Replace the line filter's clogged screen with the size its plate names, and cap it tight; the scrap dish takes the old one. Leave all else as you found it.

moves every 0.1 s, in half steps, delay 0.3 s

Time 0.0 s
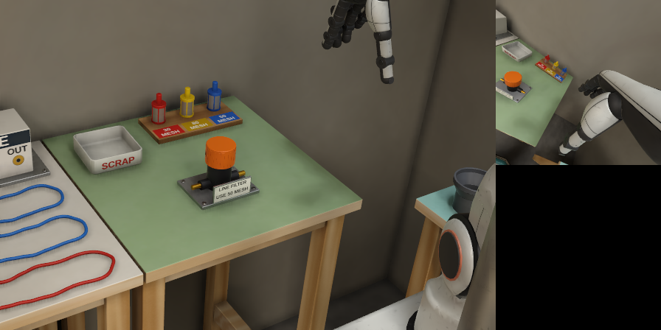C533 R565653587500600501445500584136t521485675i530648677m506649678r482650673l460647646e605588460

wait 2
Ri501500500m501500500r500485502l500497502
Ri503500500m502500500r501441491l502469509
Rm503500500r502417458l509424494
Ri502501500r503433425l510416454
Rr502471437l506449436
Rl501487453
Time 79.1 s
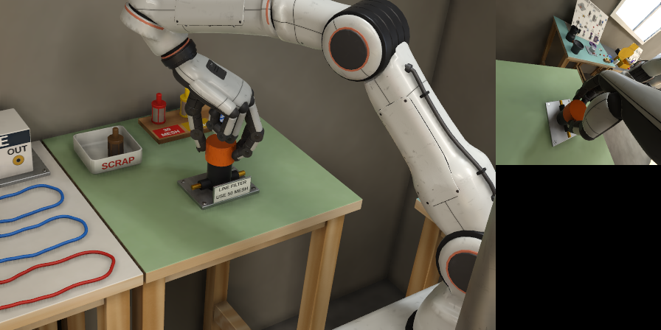C533 R504695569500600501597500476047t521532676i534601678m508600678r486560580l469560572e552613510

R506494499499580502500
R506494499499578502500
R506494499498578503500
R504494498498560503500
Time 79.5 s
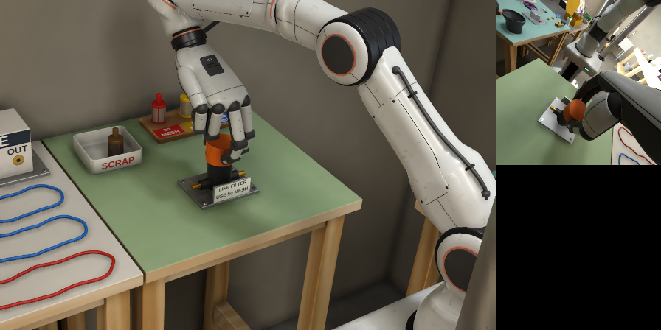C533 R503695569501600501557500418047t521532676i534601678m508600678r486560580l469560572e553620521

R504494498499528504500
hold
hold
Rt503536490i498482496m500482494r500501500
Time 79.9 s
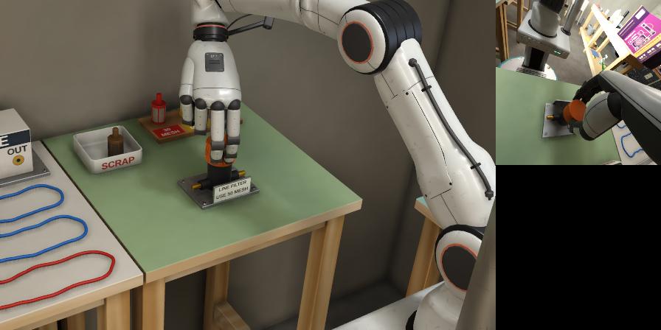C533 R504695569502600500507500400047t520532676i533601678m508600678r486560580l469560572e561616523

R503494499499496502500t501518496i499491498m500491497
R503496499499494502500t500499500i500501500m500499500r500499500
R503496499499490502500m500501500r500499500
R503496499499486502500t500499500i500502500m500502500
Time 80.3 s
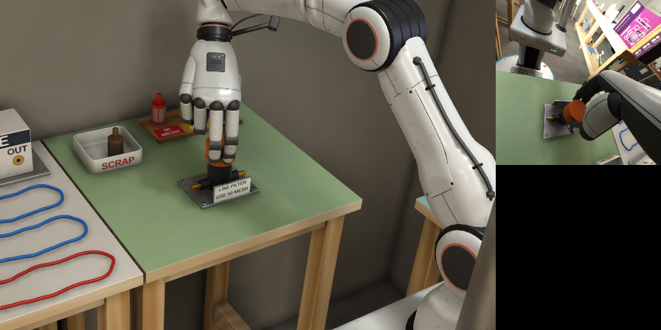C533 R504695569501600501504501400047t520532676i533601678m508600678r486560580l469560572e562615523

R503498499500474500500t500499500i500502500m500502500
R503500499500458500500t500498500i500503500m500503500
R501500498500440500500t500492500i500507500m500508500r500498503l500499502
R501500498498428499500t501494500i500505500m501506500r500498509l501497507
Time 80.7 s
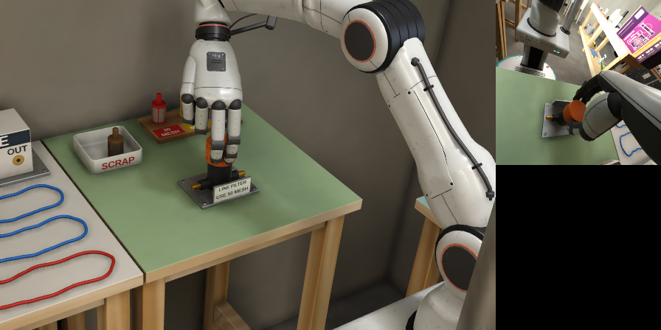C533 R504695569500600500511500401052t520529676i534603678m508602678r486559580l469560572e561616523

R501500498499418497500t501497500r500499507l501498505
R501500498501406498500r500499504l501498507
R502500497501398498500r500500503l501499506
R502498497501394498500l501499505
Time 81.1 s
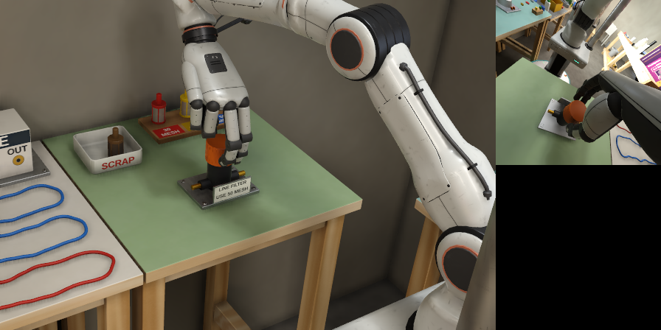C533 R504695569499600500550500414065t521523676i534609678m508609678r486558584l469558575e555619522

R504498498501392498500r500500503
R503498499501394498500r500500503l500500501
R503498499503394499500r500500503l500500501
R503498499502394501500
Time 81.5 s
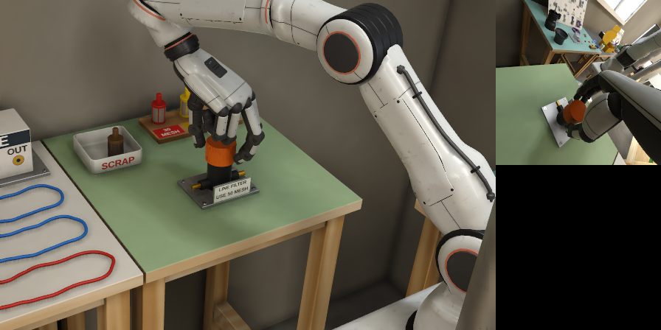C533 R504695569499600499595501470065t521523676i534609678m509610678r486557590l470556583e552614512

R504496498502394501500
R502496497502396501500
R502496497502400501500
R502498497501400503500
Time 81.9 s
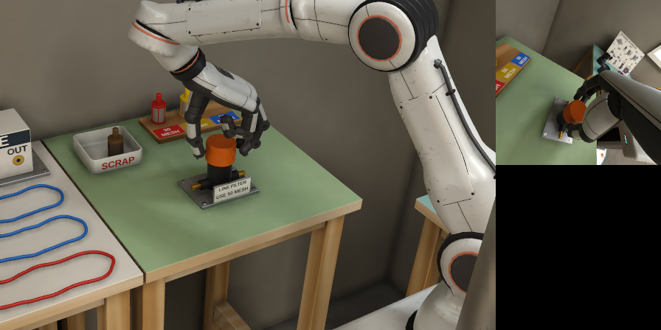C533 R504695569500600499588500547065t521523676i534609678m509610678r486557593l470556584e562601498

R502498497501406503500
R504496498501414503500
R503496499499424504500
R503496499501432506500
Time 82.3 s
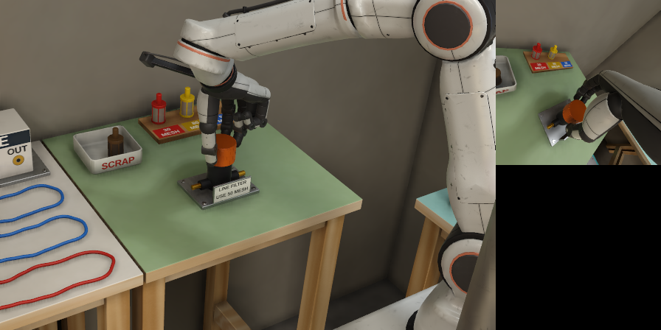C533 R504695569501600499531500595065t521523676i534609678m509610678r486557593l470556585e579591487

R503496499502460504500
R503496499501486503500
hold
hold
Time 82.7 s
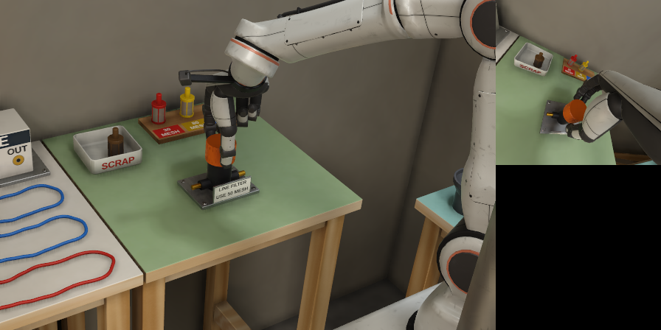C533 R504695569501600499473501596065t521523676i534609678m509610678r486557593l470556585e592588482

hold
hold
R501498498502502501500t500505500i500495500m500494499
R501498498502504501500
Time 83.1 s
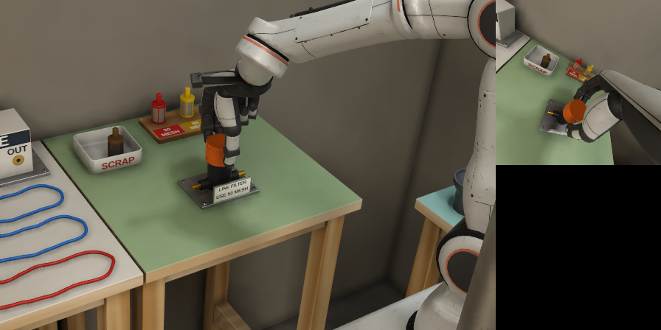C533 R504695569501600500467500594065t521523676i534609678m509610678r486557593l470556585e593588481

R501500498500506500500t500505500i500495500m500494500
R502500501500506500500t500504500i500495500m500495500
R502498501500506500500t500504500i500495500m500501500
R503498499500506500500t500504500i500499500
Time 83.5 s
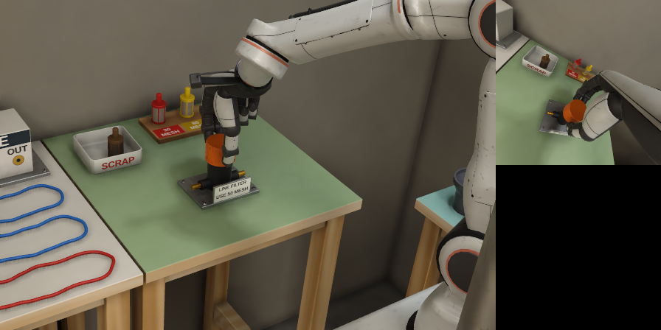C533 R504695569500600500469500595056t521527677i534605678m509604678r486557593l470556585e593588481

R503500499500506500500t501512498i499494499m500493498r500500499l500500499
R503500499500508500500t502526494i498487497m500485496r500500496l501500496
R503498499500520500500t504537489i498480495m499481494
R503498499500538500500r500500496l501501496
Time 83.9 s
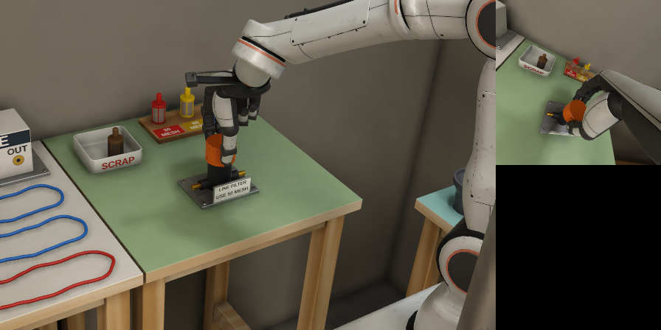C533 R504695569500600500474500596052t521530677i534603678m509604678r486557593l470556585e592588481

R503498499498564499500t503537489i497479495m499481494r499500496l501501496
R502498501499584497500r499500496
R502498501499596497500t503537489r500501496l500501497
R503498499499600497500r500501496l500501497
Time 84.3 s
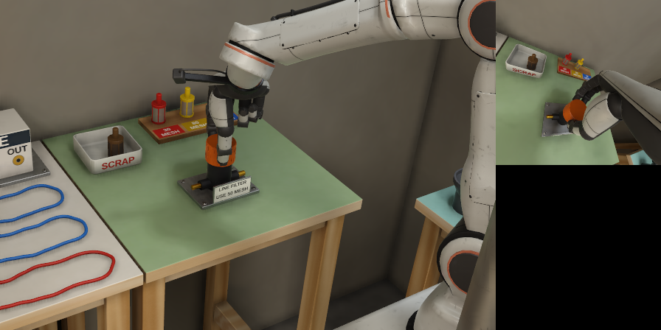C533 R504695569499600500495500600047t522532676i534601678m508601677r486557588l470556580e590588482

R502498501499600497500
R502498501499602497500r500501497l500501497
R504496501499602497500
R504496501498604499500r499502498l500501498
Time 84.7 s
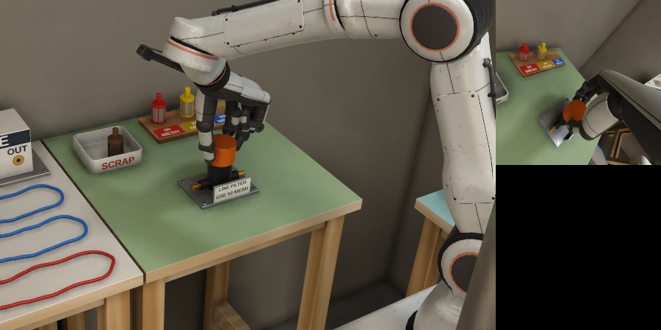C533 R504695569499600500563500577047t521532677i534600678m508600677r486558583l470558575e574594490

R504496501498606499500
R504496501498606499500
R504496501497606501500r500502499
R504496501497604501500
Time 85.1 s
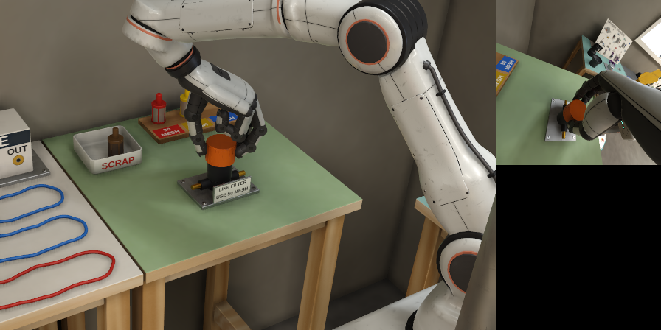C533 R504695569500600501599500511047t521531677i534600678m508600677r486559580l469559573e557606502

R504496501497596501500
R504496501499588502500
R506494499499580502500
R506494499498580503500
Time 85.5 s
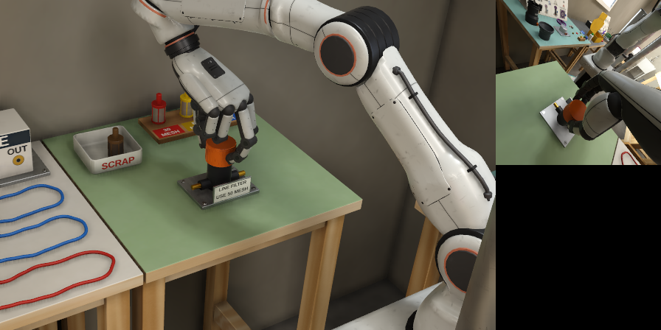C533 R504696569501600501577500436047t521532676i534600678m508600678r486561580l469559572e551618516

R504494498498580503500
R503494499499564504500
R503494499499534504500
hold
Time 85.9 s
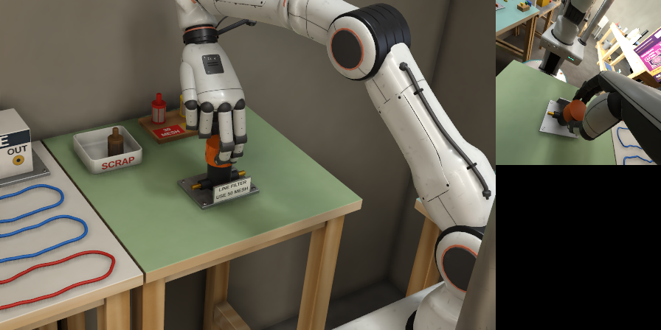C533 R504696569502600501526500403047t520531676i534600678m508600678r486561580l469559572e557619523

hold
R503494499499496502500t505531492i498484496m500486496
R503496499499494502500t502512498i499494499m500494499
R503496499499490502500t499500500i500501500m500501500
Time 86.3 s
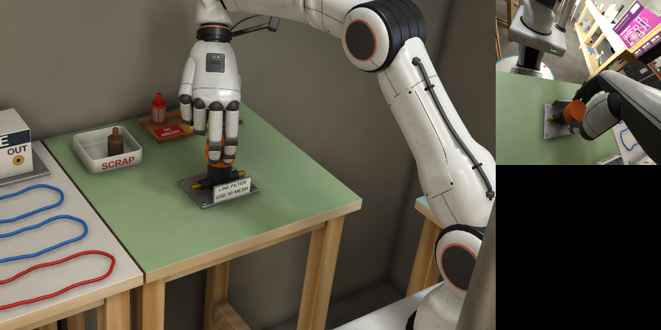C533 R504696569501600500504500400047t520531676i534600678m508600678r486561580l469559572e562615523

R504498498499486502500t499499500i500501500
R503498499500472500500t499499500i500501500m500502500
R503498499500456500500t500499500i500502500m500502500
R501500498500442500500t500496500i500505500m500505500r500499501l500499501
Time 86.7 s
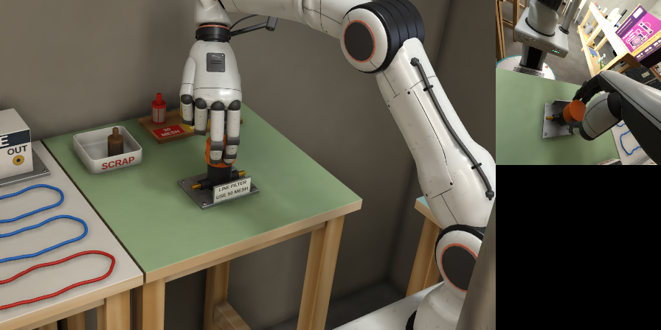C533 R504695569500600500509500400051t520529677i534602678m508602678r486561580l469559572e561616523

R501502498500430500500t501493499i500508499m501508499r500499502l501497504
R501500498501418498500t501495500i500505500m501505500r500497509l501497508
R503500499501406498500t501498500r500498506l501498506
R504500498501396498500l500500502
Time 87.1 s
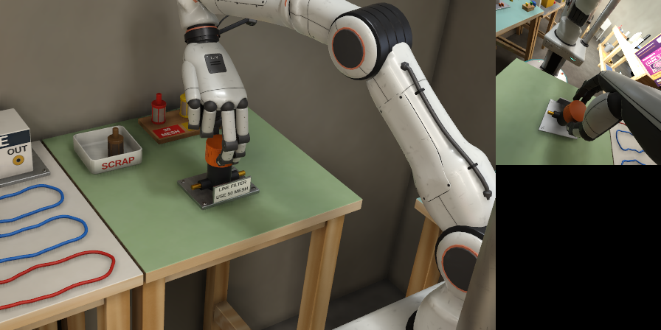C533 R504695569499600500543500410058t520526677i534606678m508606678r486560580l469559573e557618523

R504500498501394498500t500501500r500500503l501500502
R502498497501392498500l501500505
R503498499501394498500r500500503
R503496499501396498500r500500503
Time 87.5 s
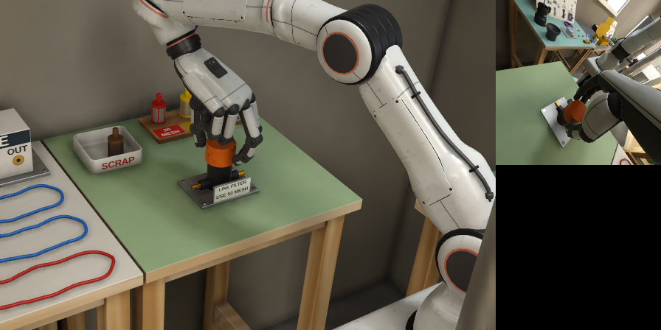C533 R504696569499600500592501460066t521523677i534610678m509610678r486558587l469556579e552617515

R503498499503394499500r500500503
R501498498502394501500
R501498498502396501500r500499502
R502496497502398501500
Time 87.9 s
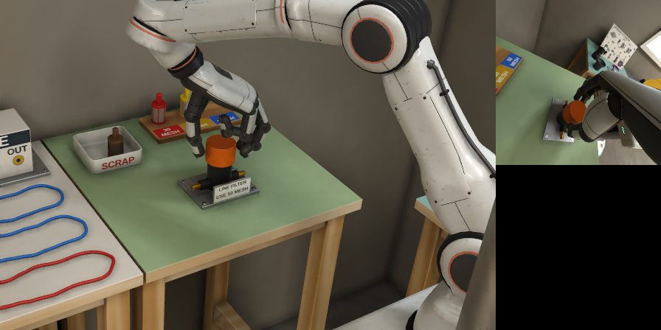C533 R504696569500600499593500537065t521523677i534609678m509610678r486558592l470556584e558605502

R502496497501402503500
R504498498501406503500
R504498498501414503500
R502496497499422504500
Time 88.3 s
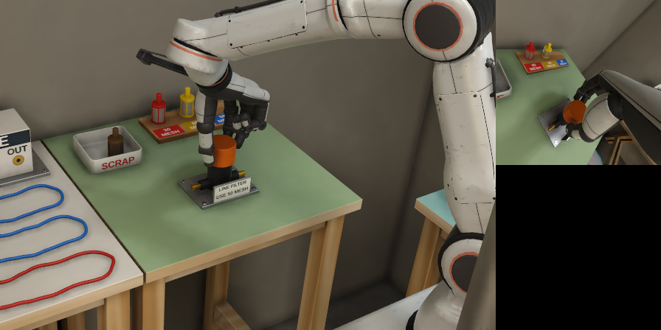C533 R504696569501600499540500592065t521523677i534609678m509610678r486557594l470556585e575593489

R501496498501434506500
R503496499502462504500
hold
hold
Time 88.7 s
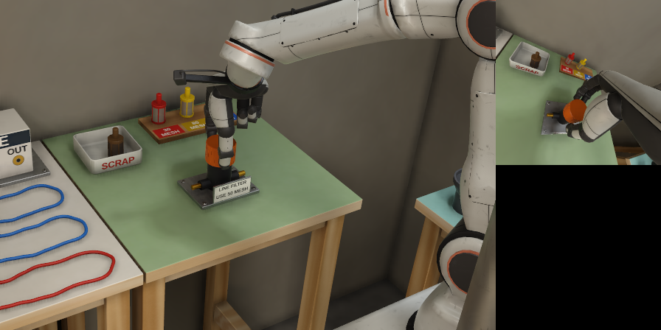C533 R504695569501600499479501598065t521523677i534609678m509610678r486557594l470556585e590589483

R502500501t500501500i500499500m500499500
R502500501499504502500t500505500i500494500m500495500
Rm500495500
R501498498500506500500t500505500i500494500m500495500
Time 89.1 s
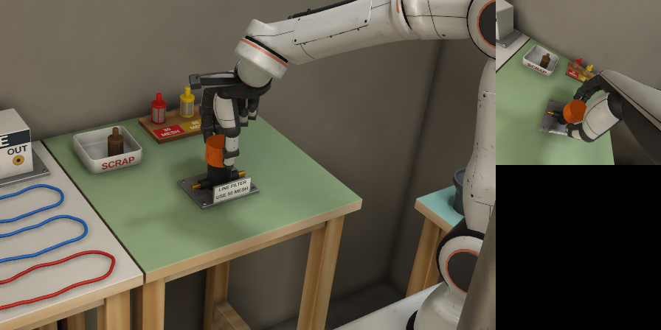C533 R504695569501600500468500595065t521523677i534609678m509610678r486557594l470556585e593588481

R503498499500506500500t500504500i500494500m500495500
R503498499500506500500t500504500i500499500m500495500
R503498499500506500500t500499500m500500499
R501498498500506500500t501513498i499491498m500494498r500501498l500500499
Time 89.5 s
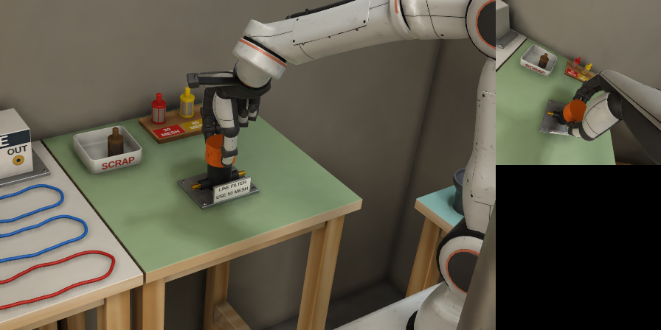C533 R504695569500600500472500596054t521528677i534604679m509604678r486557594l470556585e592588481

R501498498500508500500t502527493i498483496m500487495r500500496l500500496
R503498499500520500500t504538489i497478495m499481494r500500496l501500496
R503498499500538500500r500500496l501501496
R503498499501564498500t504537489i497478495m499481494r500500496l501501496
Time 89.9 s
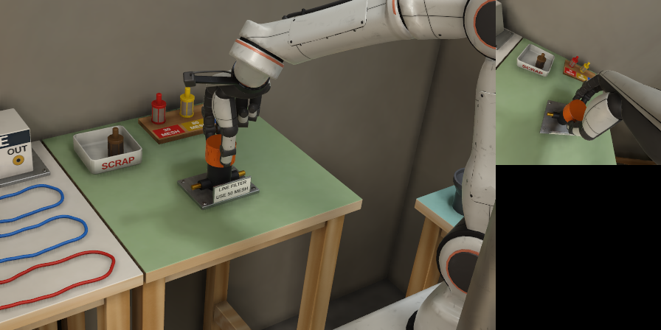C533 R504695569500600500476500597050t521531677i534602678m509602678r486557593l470556584e592588481

R503498499501584498500r500500496
R502498501501594498500m500482494r499501496l500501497
R502498501499600497500r499501496l500501497
R502498501499602497500
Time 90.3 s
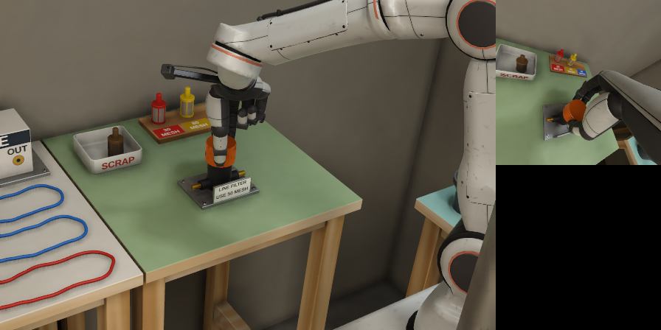C533 R504695569499600500513500599048t522532676i534601678m508601677r486557587l470557578e587589484

R502496501499604497500r500501496l500501497
R502496501499604497500
R503496502498604499500
R503496502498606499500r500502499l500501499
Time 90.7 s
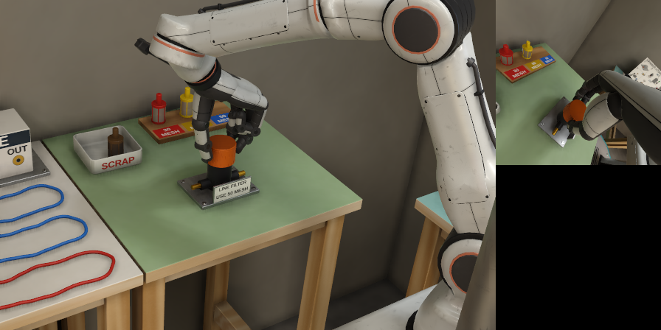C533 R504696569499600501577500564048t521531677i534601678m509600678r486558583l469558575e569596493

R503496502498604499500
R504496501498604499500
R504496501497604501500r499502499
R504496501497598501500
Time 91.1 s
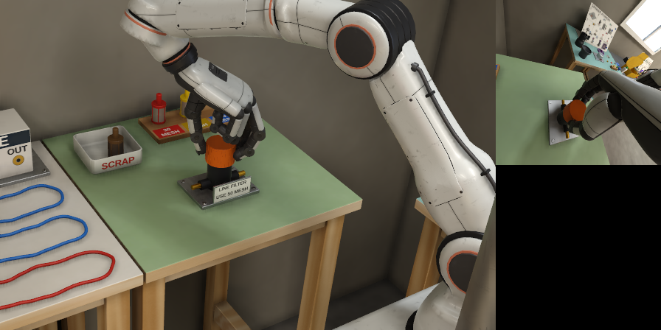C533 R504696569500600501599500489048t521531676i534601679m509601678r486559580l469559573e554609506

R504494501497588501500
R504494501499582502500
R506494499498578503500
R506494499498578503500
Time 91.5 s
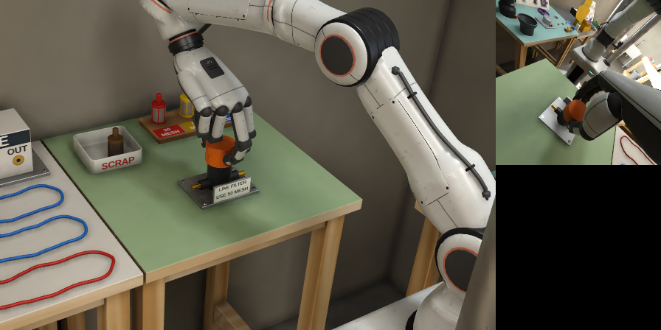C533 R504696569501600501565500424048t521531676i534601679m509601678r486561579l469560572e552619519

R504494501498564503500
R503494499499534504500
hold
hold
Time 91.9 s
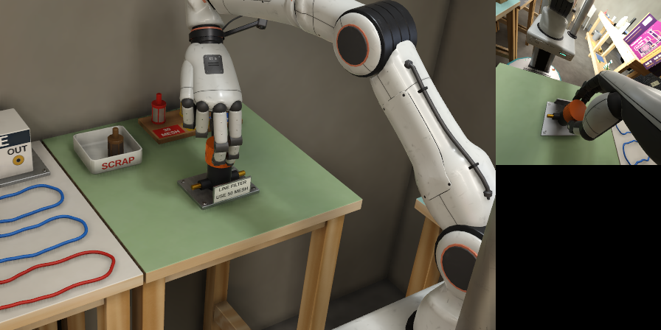C533 R504696569502600500513500401048t520531676i534601679m509600678r485561579l469560572e559617523

R504494498499496502500t504531492i498483496m499486496
R504496498499494502500t501512498i499494499m500494499
R503496499499490502500t500499500i500501500m501500500
R503498499500486500500i500501500m501501500
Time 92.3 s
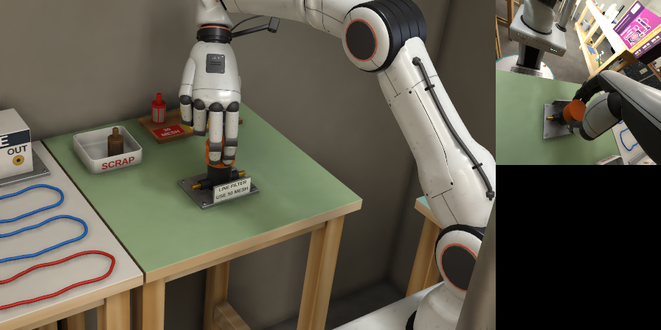C533 R504696569500600500504500400048t520531676i534601679m509600678r485561579l469560572e562615523

R503498499500474500500t500499500i500502500m500502500
R503498499500458500500t500499500i500502500m500502500
R503500499500440500500t500496500i500505500m500505500r500499501l500499501
R503500499498428499500t500493499i500507499m500508499r500498506l501497504
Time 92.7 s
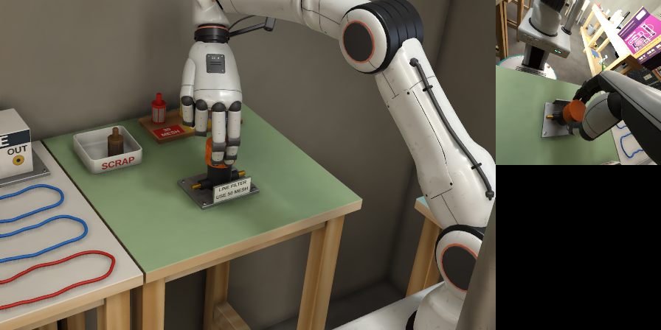C533 R504696569500600500513500401052t521529677i534603679m509602678r485561579l469560572e561616523

R501500498499420497500t500495500i500505499m500506499r500498505l502496506
R501502498501408498500t501498500m500502500r500498508l501499506
R502502497501398498500r500500506l500499503
R504498498501396498500r500501505l500500502
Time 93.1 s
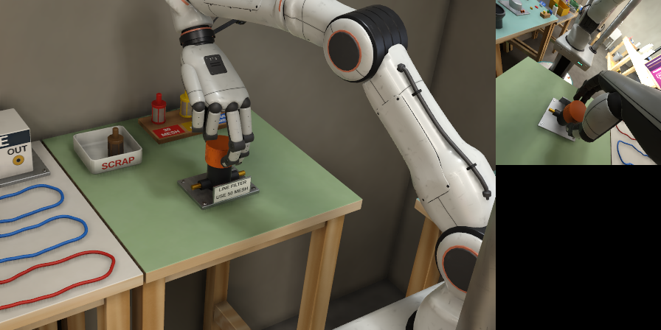C533 R504695569499600500557500418064t521523676i534609678m509609678r486559583l469557575e555619522

R504498498501392498500r500500503l501500502
R503498499501392498500r500500503l501500502
R501498498501396498500i500499500r500499502l501500502
R503496499503396499500r500499502l500500503
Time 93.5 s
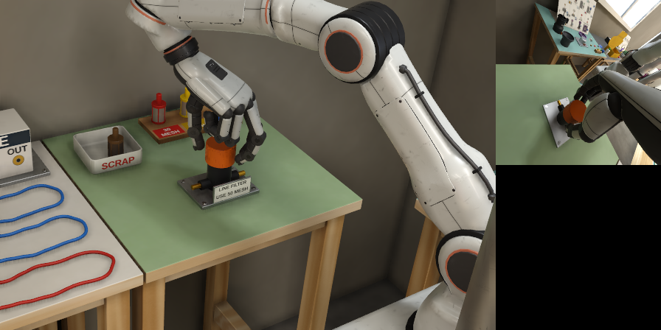C533 R504696569499600499598501479066t521523676i534610678m509610678r486559590l469556580e552615512

R504496498502394501500
R502496497502398501500r500499501l501500502
R502498497501400503500
R502498497501402503500
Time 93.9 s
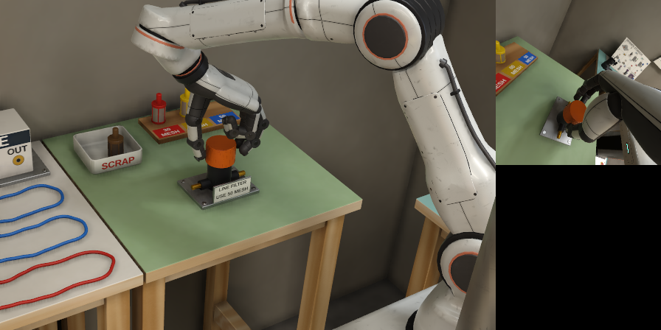C533 R504696569500600499584500555065t521523676i534609678m509610678r486558593l469556583e561602498

R502498497501404503500
R501498498501412503500
R504498498502422504500
R504496498501434506500
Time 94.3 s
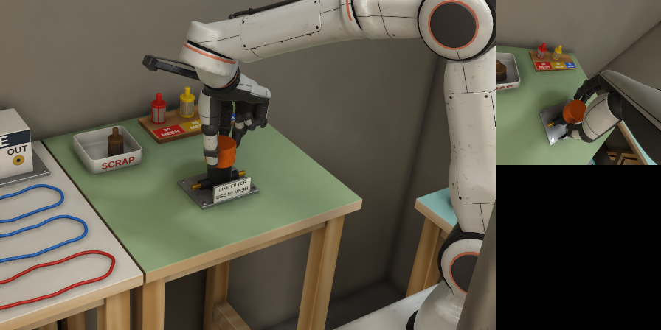C533 R504696569501600499524501597065t521523676i534609678m509610678r486557594l470556585e579592487

R503496499499462504500
R502496501501488503500
hold
hold
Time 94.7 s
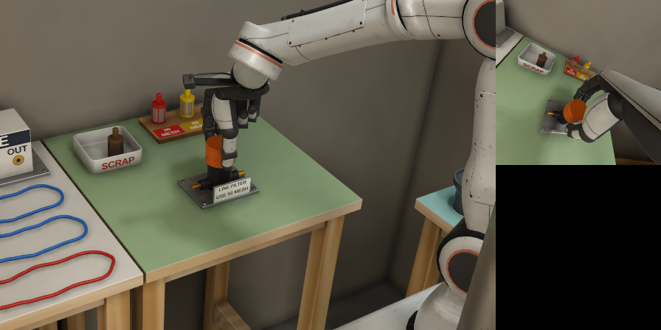C533 R504696569501600500471501596065t521523676i534609678m509610678r486557594l470556585e591588482

R503500499502502501500t500504500i500496500m500496500
R503500499500504500500t500505500i500495500m500495500
R501498498499506502500t500505500i500495500m500495500
R500498500500506500500t500504500i500496500m500495500
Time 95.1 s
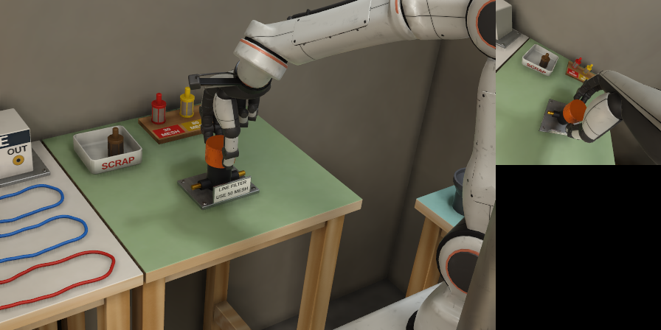C533 R504696569500600500469500595065t521523676i534609678m509610678r486557594l470556585e593588481

R502498501500506500500t500504500i500496500m500495500
R503500499500506500500t500504500i500501500m500494500
R503500499500506500500t500499500i499500500m500499499
R503498499500508500500t501513498i499493499m500493498r500500498l500500498
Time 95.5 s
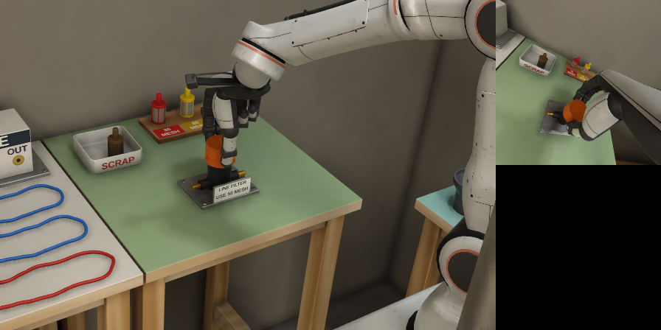C533 R504696569500600500473500596053t522529677i534603678m509603678r486557594l470556585e592588481

R501498498500520500500t502527493i499485497m499486495r500500496l500500496
R501498498500538500500t503538489i498481495m499481493r500500496
R503498499500564500500r500500496l501501496
R503498499501584498500t503537489i498480495m499480493r500500496l501501496
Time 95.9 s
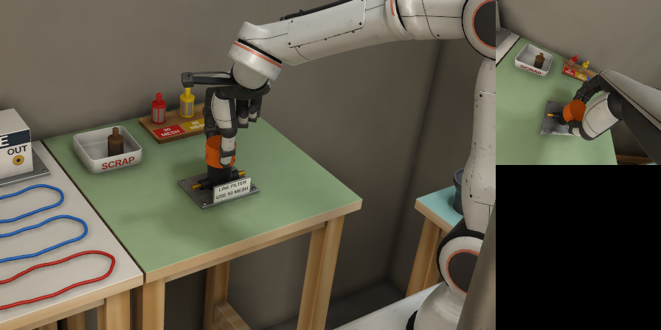C533 R504696569500600500480500598049t522531676i533602678m509601678r486557593l470556583e591588482

R502498501499594497500i498481496m499481494r500500496
R502498501499600497500r500501496l500501497
R502496501499602497500r500501496l500501497
R502496501499602497500
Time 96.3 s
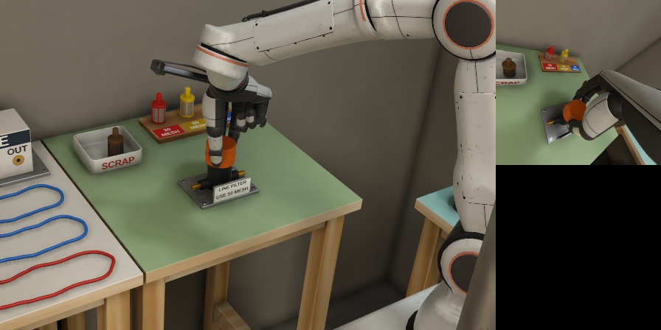C533 R504696569499600500530500595047t522532676i534601678m509600678r486557587l470557578e583590485

R503496502499604497500r499501497l500501497
R503496502499606497500
R504496501498606499500r500502498l500501498
R504496501498604499500
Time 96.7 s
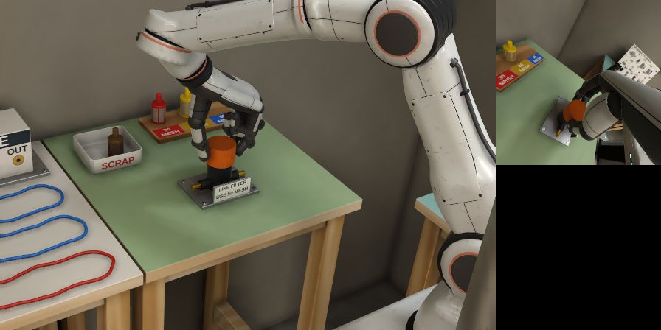C533 R504696569499600501588500547047t521532676i534601678m508600678r486558583l470558575e564599496

R504496501498606499500r500502498
R504496501497604501500
R504496501499596502500
R504494501499588502500
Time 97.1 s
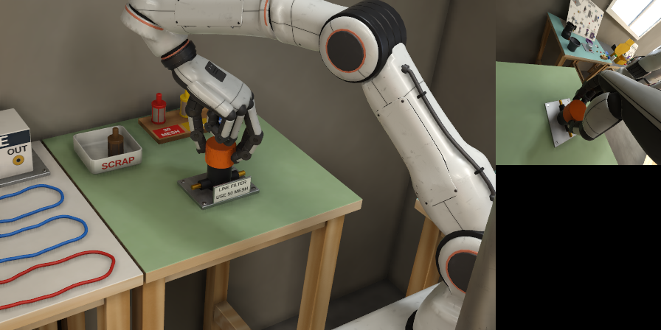C533 R504696569500600501595500470047t521532676i534601678m508600678r486560581l469559572e552613510

R504494501499582502500
R506494499499580502500
R506494499498578503500
R503494499498564503500t505538489r499501500
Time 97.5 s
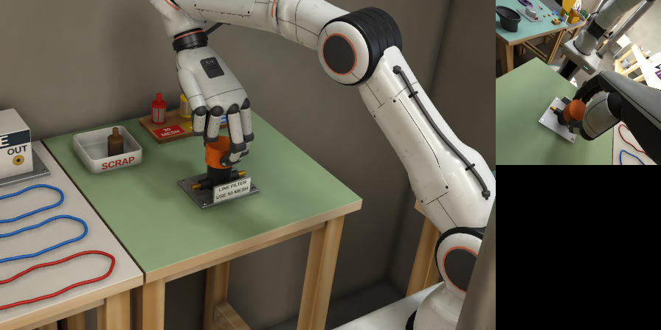C533 R504696569501600501553501415047t520532676i534601678m508600678r486560580l469559572e553620521

R503494499498534503500
hold
hold
R504494498501496503500t504531492i498485496m500485495
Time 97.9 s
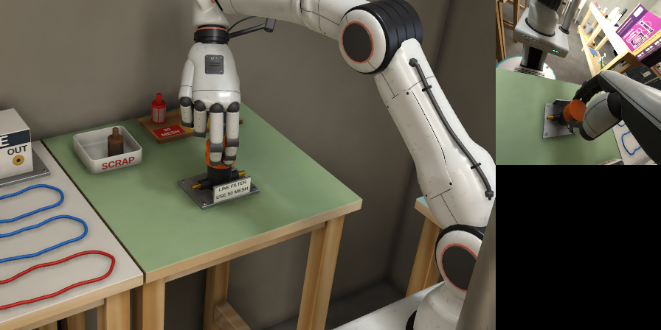C533 R504696569502600500505500400047t520532676i534601678m508600678r486561580l469559572e561616523

R504496498499494502500t501512498i499494499m500494498
R504496498499492502500t499500500i500501500m500501500
R503498499500486500500t499499500
R503498499500472500500t500499500i500502500m500502500
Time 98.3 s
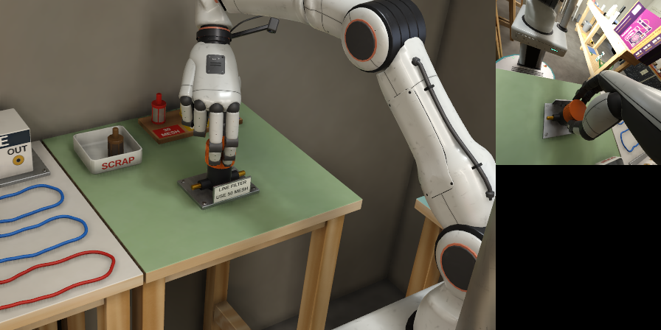C533 R504696569500600501506501400047t521531676i534601678m508600678r485561580l469559572e562615523

R503498499498458499500t500499500i500502500m500502500
R503500499498440499500t500496500i500505500m500505500r500499501l500499501
R501502498500428500500t500492500i500507500m500508500r501497504l501498505
R499500497501418498500t500494500i500505500m501506500r500497509l500498504
